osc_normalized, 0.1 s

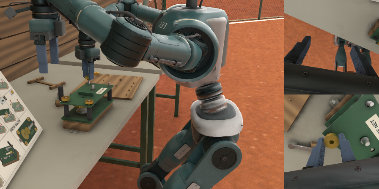R 423 -153 136, 0 -1 -100, -74 67 0, 28. L 417 322 317, 0 0 -100, 0 -100 0, 80. Base. Camera 120 1163 559, 6 -93 -35, -100 -7 2

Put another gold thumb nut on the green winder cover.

[0.000, -0.001, -0.016, 0.000, 0.000, 0.000, 0.66, 0.000, 0.000, 0.000, 0.000, 0.000, 0.000, -0.45, 0.000, 0.000, 0.000]
